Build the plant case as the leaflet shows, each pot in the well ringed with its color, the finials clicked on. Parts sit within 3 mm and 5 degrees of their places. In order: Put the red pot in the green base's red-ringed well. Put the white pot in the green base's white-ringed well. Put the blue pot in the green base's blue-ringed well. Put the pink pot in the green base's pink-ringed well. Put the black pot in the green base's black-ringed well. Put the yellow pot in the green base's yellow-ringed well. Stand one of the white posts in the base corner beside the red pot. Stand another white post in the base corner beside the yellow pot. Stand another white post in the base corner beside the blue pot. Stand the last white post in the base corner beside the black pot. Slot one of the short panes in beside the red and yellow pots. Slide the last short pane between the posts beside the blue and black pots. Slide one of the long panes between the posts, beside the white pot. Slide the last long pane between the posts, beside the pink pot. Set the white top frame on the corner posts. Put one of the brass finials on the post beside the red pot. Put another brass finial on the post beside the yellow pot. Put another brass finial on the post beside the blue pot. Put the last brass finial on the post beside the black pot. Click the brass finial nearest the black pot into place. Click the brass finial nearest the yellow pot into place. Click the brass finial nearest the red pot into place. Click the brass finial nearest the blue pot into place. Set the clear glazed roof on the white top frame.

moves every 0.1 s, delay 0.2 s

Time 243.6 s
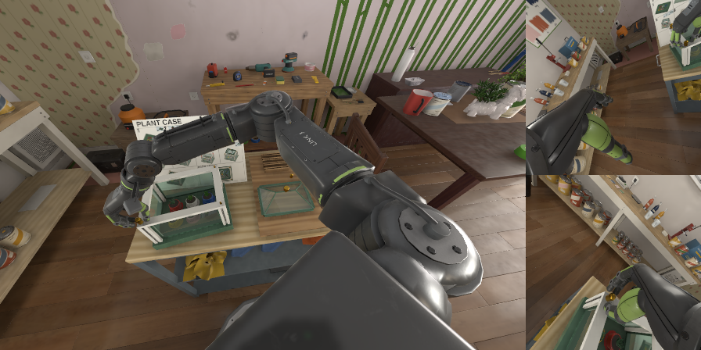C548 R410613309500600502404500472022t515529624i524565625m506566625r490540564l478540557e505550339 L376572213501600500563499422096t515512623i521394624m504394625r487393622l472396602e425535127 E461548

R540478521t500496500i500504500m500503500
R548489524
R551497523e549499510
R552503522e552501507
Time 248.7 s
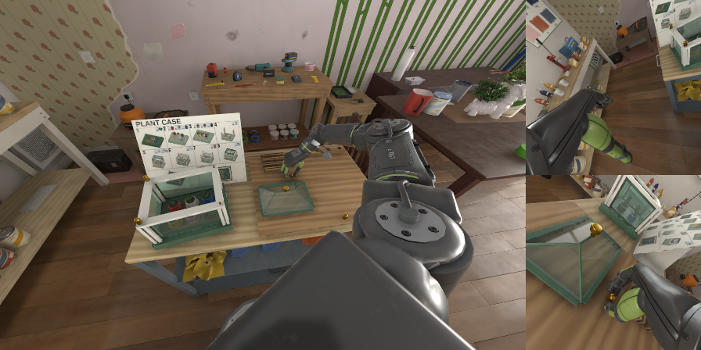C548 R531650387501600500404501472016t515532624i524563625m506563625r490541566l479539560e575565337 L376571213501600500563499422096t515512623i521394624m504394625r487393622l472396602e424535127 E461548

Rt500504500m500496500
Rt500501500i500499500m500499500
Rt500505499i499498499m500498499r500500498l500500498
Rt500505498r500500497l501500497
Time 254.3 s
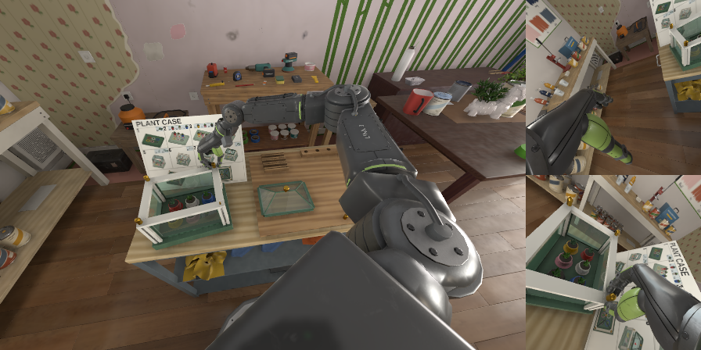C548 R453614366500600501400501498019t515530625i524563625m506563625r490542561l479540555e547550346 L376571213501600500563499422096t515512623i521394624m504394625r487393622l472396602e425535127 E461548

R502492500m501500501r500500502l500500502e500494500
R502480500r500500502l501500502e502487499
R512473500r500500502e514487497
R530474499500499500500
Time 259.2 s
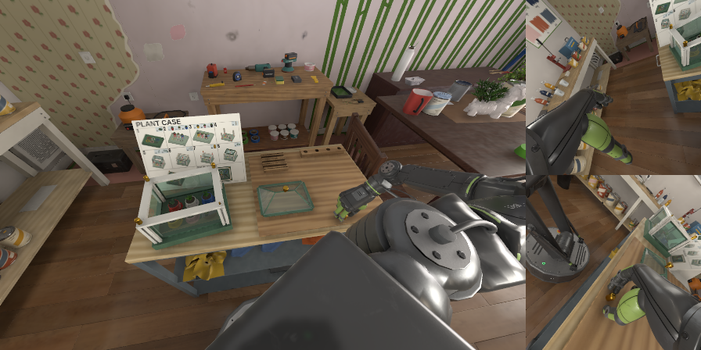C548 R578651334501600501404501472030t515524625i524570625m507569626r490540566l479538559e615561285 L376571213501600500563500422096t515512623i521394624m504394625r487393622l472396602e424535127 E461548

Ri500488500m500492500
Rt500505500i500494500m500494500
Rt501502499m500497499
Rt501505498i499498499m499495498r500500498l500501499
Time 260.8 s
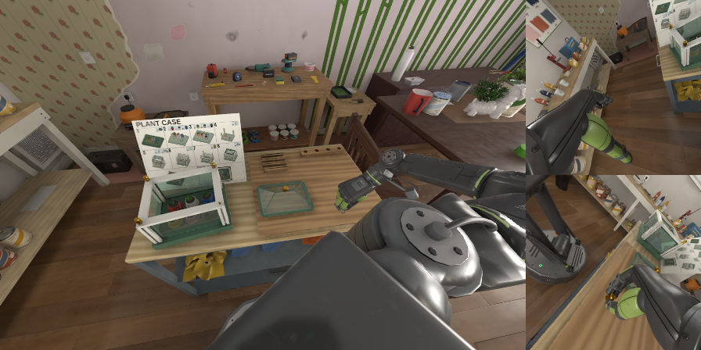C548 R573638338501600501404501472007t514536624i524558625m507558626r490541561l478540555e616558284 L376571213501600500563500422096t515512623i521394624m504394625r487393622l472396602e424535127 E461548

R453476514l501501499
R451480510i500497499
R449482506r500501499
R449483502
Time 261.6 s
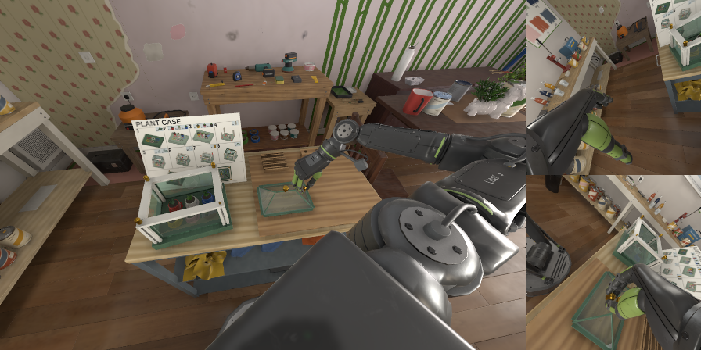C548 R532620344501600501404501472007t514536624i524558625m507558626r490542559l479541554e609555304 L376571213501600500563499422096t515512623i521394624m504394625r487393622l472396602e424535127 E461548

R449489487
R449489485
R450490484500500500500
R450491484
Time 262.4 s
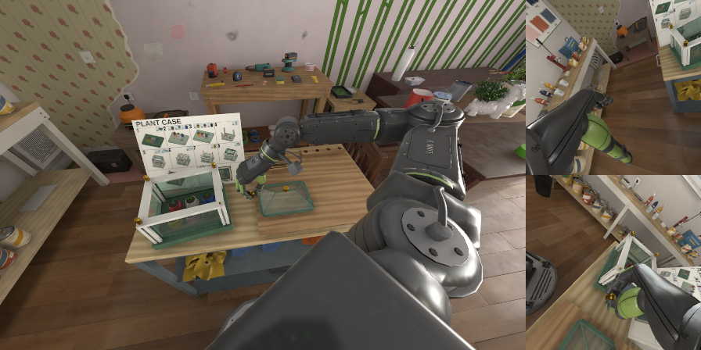C548 R487611331501600500404501472007t514536624i524558625m507558626r490542559l479541554e586552331 L376571213501600500563499422096t515512623i521394624m504394625r487393622l472396602e424535127 E461548

R464495493
R472496495
R481498497
R488498499t501505498m499496498
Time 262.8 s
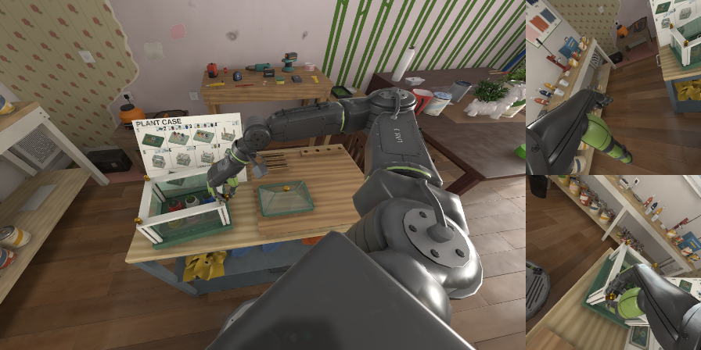C548 R470609327501600500404501472007t514536624i524558625m507558626r490542559l479541554e568550342 L376571213501600500563499422096t515512623i521394624m504394625r487393622l472396602e425535127 E461548

R495499500
R499499500
hold
hold
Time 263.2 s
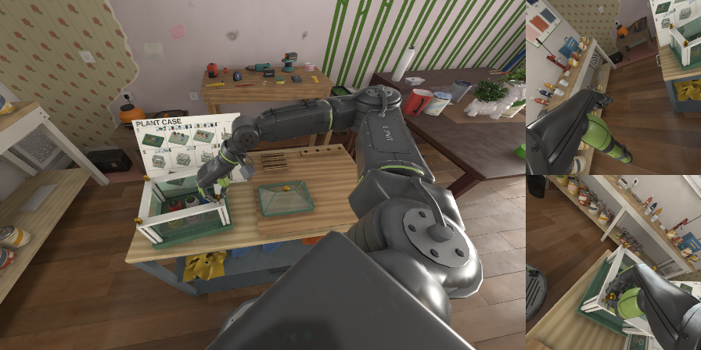C548 R464608326501600500404501472006t515536624i524558625m506557625r490542559l479541554e561550344 L376571213501600500563499422096t515512623i521394624m504394625r487393622l472396602e425535127 E461548

hold
Rm500498500
R503499500
hold
Rt500503500i499499500
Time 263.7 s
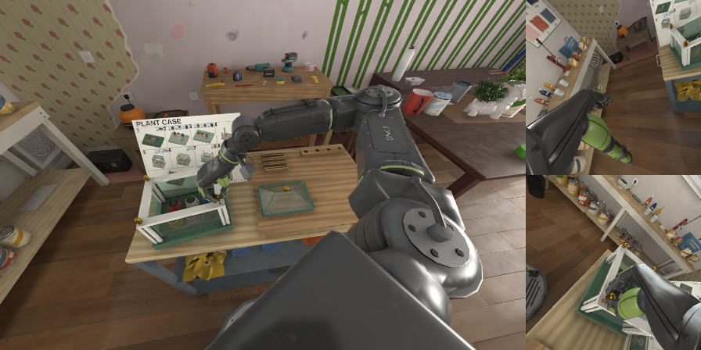C548 R464608326500600500404500472006t515536624i524558625m506557626r490542559l479541554e561550344 L376571213501600500563499422096t515512623i521394624m504394625r487393622l472396602e425535127 E461548

hold
Rt500504499r500499501l500499501
hold
hold
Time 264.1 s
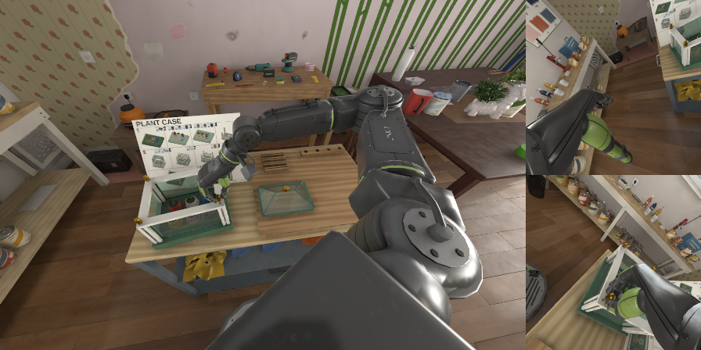C548 R465608326500600500404500473007t514536625i524558625m506557626r490542559l479541554e562550344 L376571213501600500563499422096t515512623i521394624m504394625r487393622l472396602e425535127 E461548

hold
hold
hold
R501502499501500501500e502497500
R502504499502500502500
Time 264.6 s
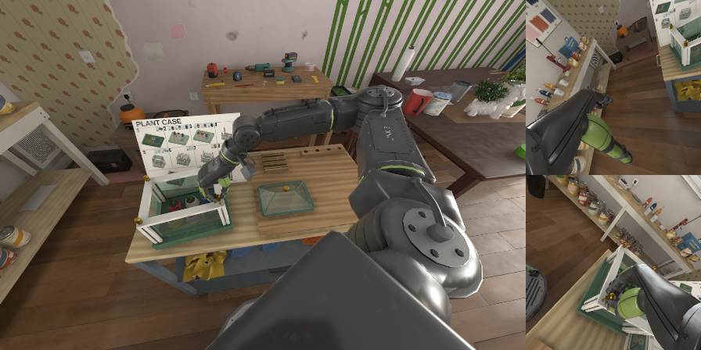C548 R465608326500600500404500473007t515536624i524559626m506557626r490541560l479540555e562550344 L376571213501600500563499422096t515512623i521394624m504394625r487393622l472396602e425535127 E461548

R502504499502500501500i500497499
R501505500
R500505500m500498498
R501506500l500500499
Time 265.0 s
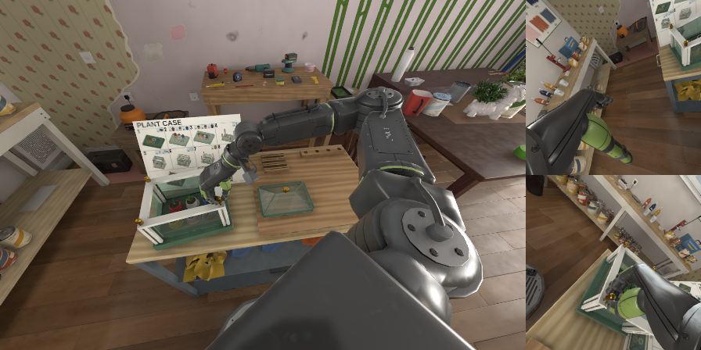C548 R465611326499600502404500473007t515536624i524559626m506557626r490541560l479540555e562550343 L376573213501600500563499422096t515512623i521394624m504394625r487393622l472396602e425535127 E461548

R501507500
R501507500
hold
hold
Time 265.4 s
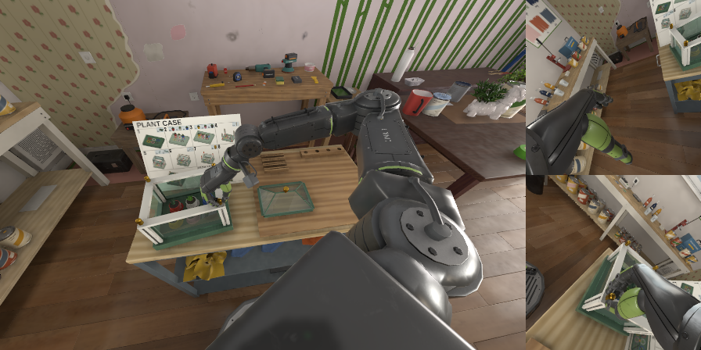C548 R465614326499600502404500472007t514536624i524558625m506557625r490541560l478540554e562551344 L376573213501600500563499422096t515512623i521394624m504394625r487393622l472396602e425535127 E461548

hold
R501500500t500502500i500499500m500499500
Rt501500500i500499500m500499500
Rt500498500i500502500m500502500
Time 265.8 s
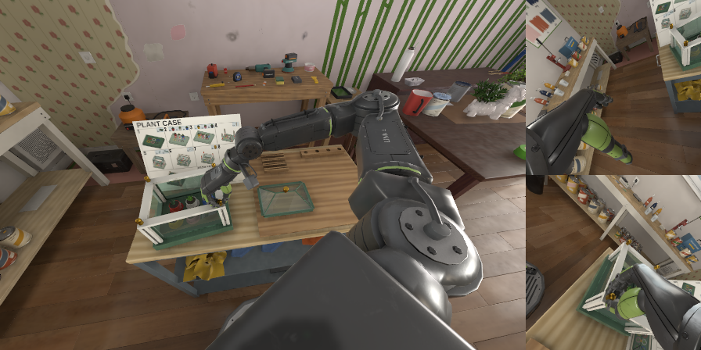C548 R465615326499600502404500472006t514536624i524558625m506557625r490541560l478540554e562552344 L376572213501600500563499422096t515512623i521394624m504394625r487393622l472396602e425535127 E461548

Rt500496500i500505500m500504500
Rt500493500i500508500m500508500r500500501l500500501
Rm500507500r500500502l500499502
Ri500503500l501498503
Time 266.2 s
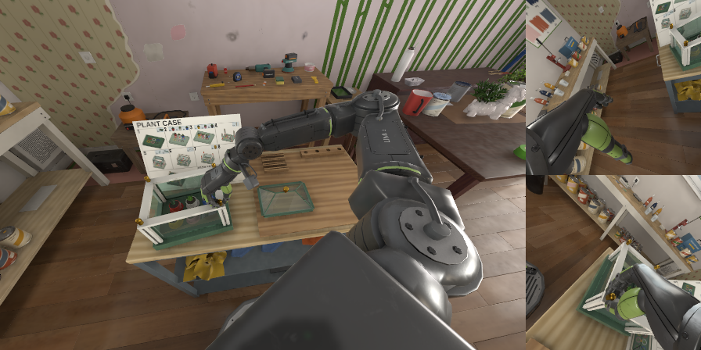C548 R465615326499600502404500472010t514534624i524560625m506559625r490541560l478540554e562552344 L376573213501600500563499422096t515512623i521394624m504394625r487393622l472396602e425535127 E461548

Rr500500502l501499503
R501494500i499500500r500500502
R501486500
R500481500r499500502l500500501
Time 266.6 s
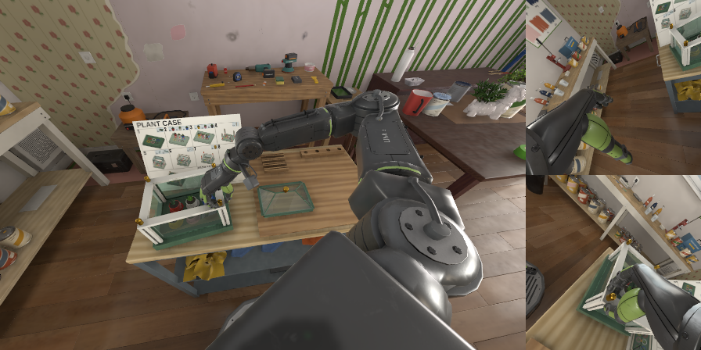C548 R465615326499600502404500472022t514528624i524566625m506566625r491541562l479538557e562552344 L376573213501600500563499422096t515512623i521394624m504394625r487393622l472396602e425535127 E461548

R500480499l500500501
R501485500r500500502l500500501
R501493500r500499501l500500501
Rr500499501
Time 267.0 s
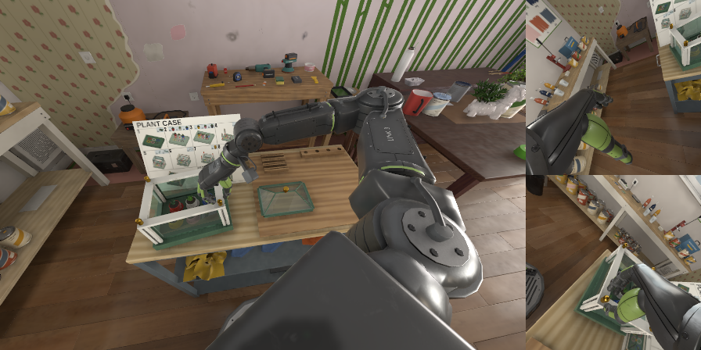C548 R465608326499600503404500472023t514528624i523566625m506566625r490541565l479539558e562550343 L376572213501600500563499422096t515512623i521394624m504394625r487393622l472396602e425535127 E461548

hold
hold
Rt505502500i501504501m500501501
Rt528513497i502523501m501514504r500500505l500500502
Rt547532485i503554491m501538504r498509535l500501515
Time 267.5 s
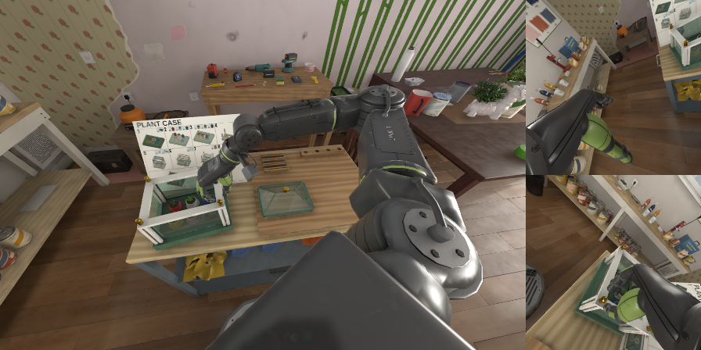C548 R465607326499600502404500472023t514528624i523566625m506566625r490540566l479538559e563549343 L376573213501600500563499422096t515512623i521394624m504394625r487393622l472396602e425535127 E461548

Rt547550469i502565477m499567491r494551554l492523541
Rt522558457i501550475m498567478r493595532l481565537
Rt496548462i500525481r492595498l479576514
Rt488528478i500509492r499559477l484561487
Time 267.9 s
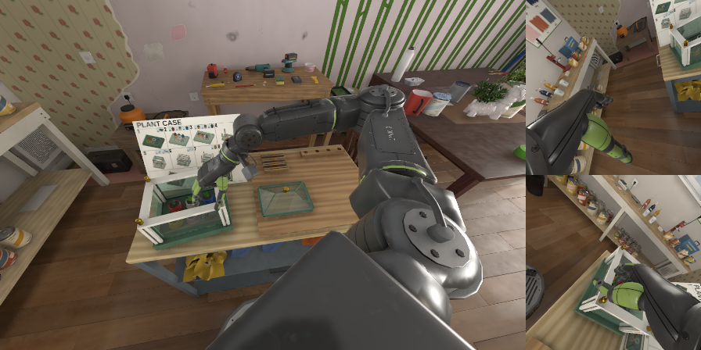C548 R465607326499600502404500472042t567565605i526625614m506618626r486564614l477546589e563549343 L376572213501600500563499422096t515512623i521394624m504394625r487393622l472396602e425535127 E461548

Rt496509492i500496503m499504497l495526485
Rt499496506i498455519m500480513r502496504l499507495
Rt497483516i495413501m500423514r503447522l503483511
Rt485474522i495413464m501396476r506403499l513438511
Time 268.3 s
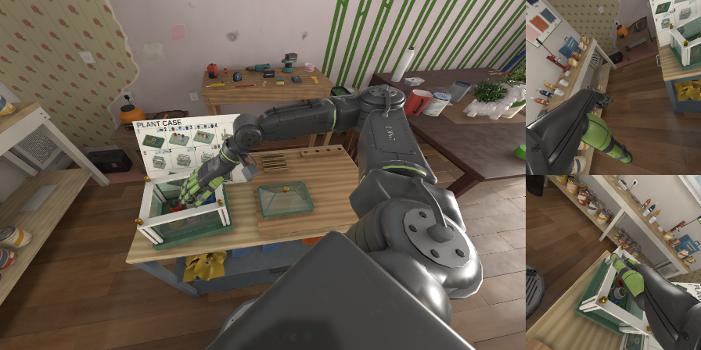C548 R465607326499600502404500472026t561601576i526636604m504647608r483643599l457619589e563549343 L376573213501600500563499422096t515512623i521394624m504394625r487393622l472396602e425535127 E461548

Rt474471521i496448447m501419442r507407457l520420478
Rt477480509i499485462r507447441l516439456
Rt488487501r503487460l510477458
Rt497495500i500500494m500501493r499499487
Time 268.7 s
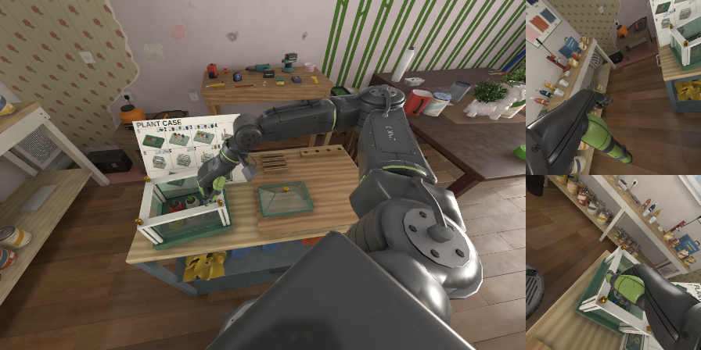C548 R465607326499600502404500473000t542575602i521542573m505540580r491540587l472545588e563549343 L376573213501600500563499422096t515512623i521394624m504394625r487393622l472396602e425535127 E461548

Rt500497500m500500497r500501494l501500494
R501500499500503500500t500498500l500501496
R501502498499507500500m500500499r500501497
R501505497498511500500l500501498
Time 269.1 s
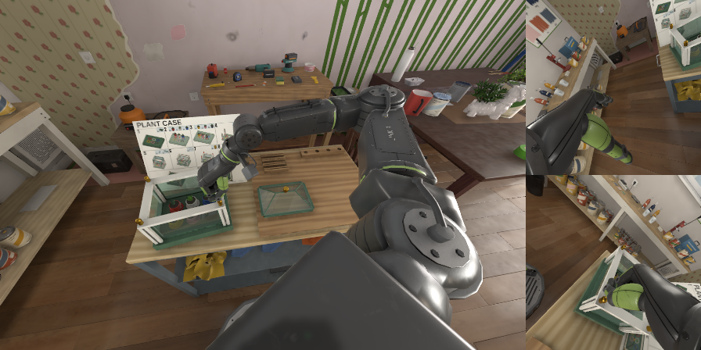C548 R465607326499600502404500473000t535566602i521542564m506540564r490537561l478536557e563549343 L376573213501600500563499422096t515512623i521394624m504394625r487393622l472396602e425535127 E461548

R501507495497515501500
R501508494497518501500
R502509494497519500500
R502508495497518500500
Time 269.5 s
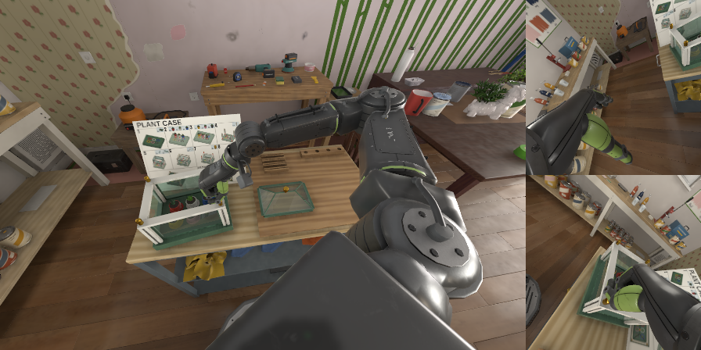C548 R465609324499600499400499492000t535565602i521542564m506540564r490538559l478537555e563550343 L376573213501600500563499422096t515512623i521394624m504394625r487393622l472396602e425535127 E461548

R501508495497518500500
R501508495497518500500e495504503
R501508494497518500500
R501507495497516500500
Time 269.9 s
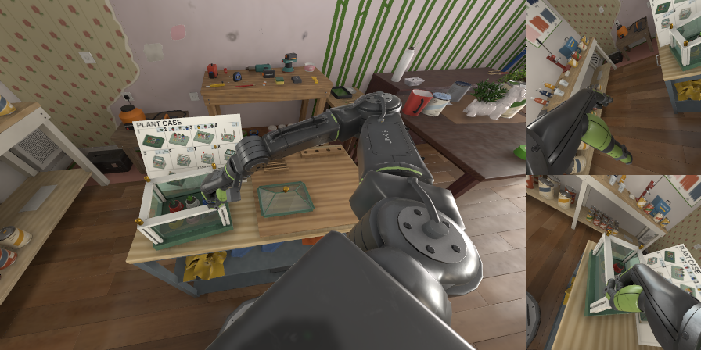C548 R465613322498600495402499519000t535565602i521542564m506540564r490538559l478537555e563553343 L376572213501600500563499422096t515512623i521394624m504394625r487393622l472396602e425535127 E461548

R501507496497512500500
R501509498498508500500
R501513499
R501517500500501500500
